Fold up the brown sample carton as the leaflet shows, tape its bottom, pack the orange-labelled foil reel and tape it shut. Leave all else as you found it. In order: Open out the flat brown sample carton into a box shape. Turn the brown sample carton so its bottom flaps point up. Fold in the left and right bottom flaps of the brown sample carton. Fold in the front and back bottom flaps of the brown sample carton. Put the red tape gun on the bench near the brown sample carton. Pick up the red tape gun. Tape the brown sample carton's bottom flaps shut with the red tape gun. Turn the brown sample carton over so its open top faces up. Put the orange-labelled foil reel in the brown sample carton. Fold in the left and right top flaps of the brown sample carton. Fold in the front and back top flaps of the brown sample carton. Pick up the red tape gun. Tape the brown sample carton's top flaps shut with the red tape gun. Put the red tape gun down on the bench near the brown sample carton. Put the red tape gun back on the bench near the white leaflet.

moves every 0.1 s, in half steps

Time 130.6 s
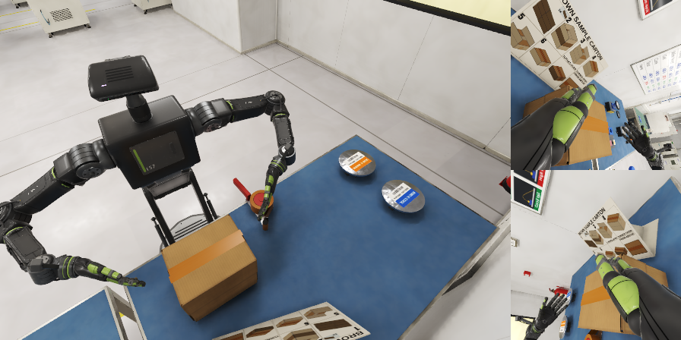C548 R399684337575492566564534431030t555604574i527643597m504653602r482645597l460623585e290686372 L488683388406493468472466590029t555396574i526357597m504348604r482355597l460377585e517673502

hold
L502498507
hold
Lm500498498
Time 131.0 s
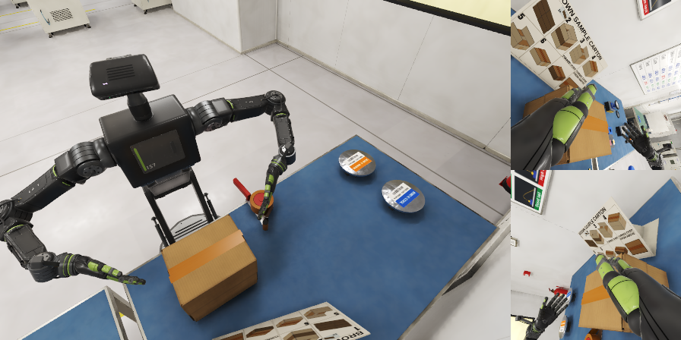C548 R400683338575492566564534431030t555604574i527643597m504653602r482645597l460623585e289686372 L488683389406493468472467590029t555396574i526357597m504348604r482355597l460377585e517673502

hold
Lm500498497
Lm500498497
Lm500499499
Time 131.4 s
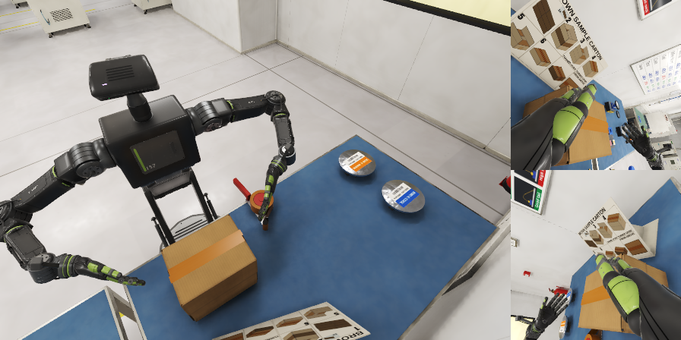C548 R400684338575492566564534431030t555604574i527643597m504653602r482645597l460623585e289686372 L488683389406493468472467590030t555396574i526357597m504346601r482355597l460377585e517673502

Lm500501500
R499502502 L497502501
R504526506495500496500 L492526499495500496500m500501501e490540499
R511554512487500494500 L484554499487500494500e475584500
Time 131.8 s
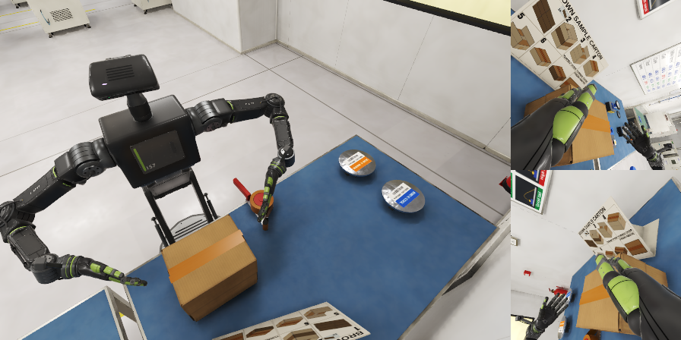C548 R400686338575492566564532431030t555604574i527643597m504653602r482645597l460623585e290688372 L488686389406494468471468590029t555396574i526357597m504347602r482355597l460377585e516676502

R516576516482500490500 L478576497482498490500e454618498
R519590519478498489500 L472590497481498487500e441622495
R520596523478498489500 L470596496480498489500e438606490
R518594523480500489500 L470596496480498489500e441586487
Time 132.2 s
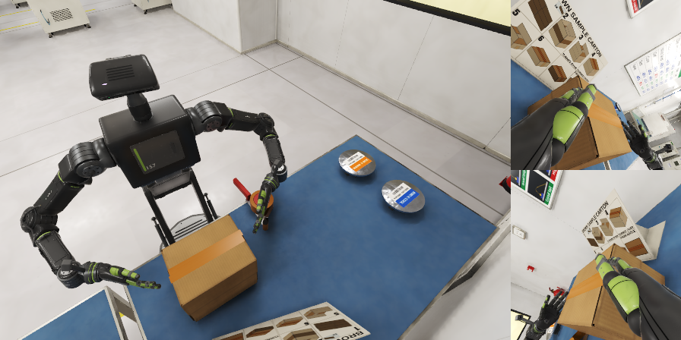C548 R405708343574496568567514427030t555604574i527643597m504653602r482645597l460623585e297705379 L481708388405496468469485594030t555396574i526357597m504347602r482355597l460377585e504701500

R516594522482500490500 L472594497483498488500e444572486
R515594524484500491500 L472592497485500489500e442566483
R518578523485500493500 L472578495486500491500e451552482
R520558521489500496500 L469558492489500494500
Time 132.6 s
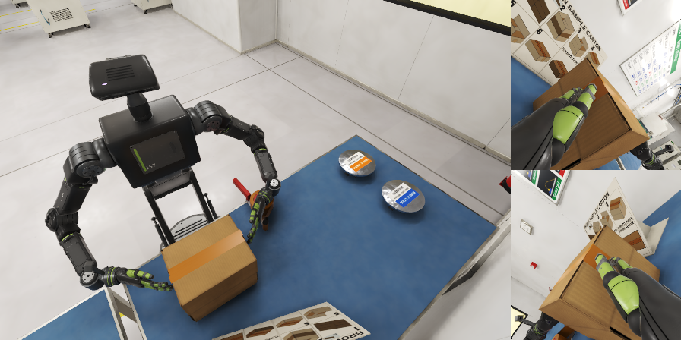C548 R409726348574499568568501426030t555604574i527643597m504653602r482645597l460623585e306718388 L475726387405499468468499595030t555396574i526357597m504347602r482355597l460377585e492716497

R523530520494500498500 L472530489
R524508516 L475508487
R521500513 L478498489501500498500
R520498515 L478498491
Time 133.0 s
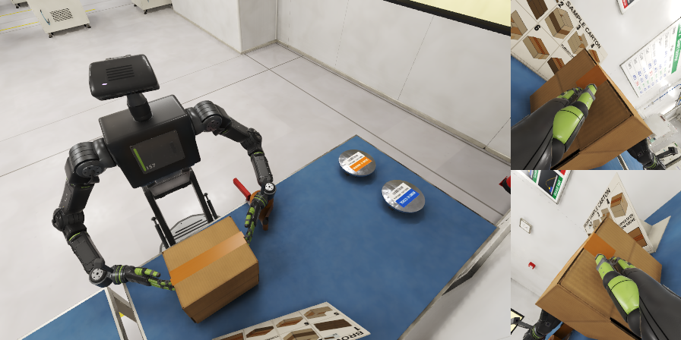C548 R413729350575500566566500425032t555604574i527643596m505659595r482645597l460623585e310721391 L471729384406500466466500594032t555396574i527357597m505342596r482354597l460377585e488719495

Ri500499501m499496505 L481496494r499500500
R508498513i500499502m499493509 Lm499506508r500501501
Ri500499502m499491511r500498503 Lm500507509
Rm499490513r500497503 Lm500508510
R507496511i500498503m499489514r500498503 Li501502502m500509511r500503503
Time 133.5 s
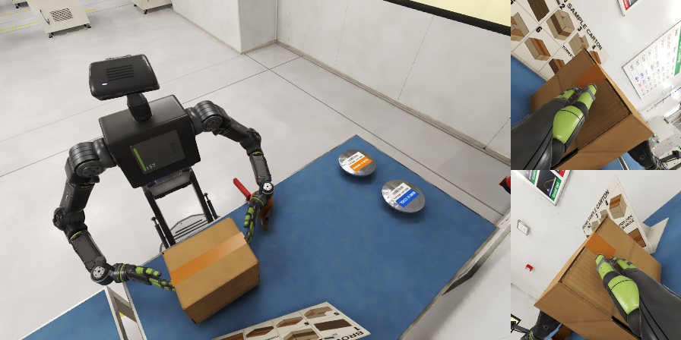C548 R414729350577501564564500423034t555604574i527645595m505659594r482646596l460623585e310722392 L470729383407501464464500593033t555396574i526356595m505341594r482353595l460377585e488719496

R507488511m499488514r500499501 L487488500i501502503m500512513r500504504
R506476513m499490512r500498502 L487476500501510503500m500512514
R506456513511488506500i500498502m500490513r500497503 L487456500510512509500m500513514
R508438513523488512500i500497503m500489513r500499501 L487438500520512515500i500501501m500513514r500503504
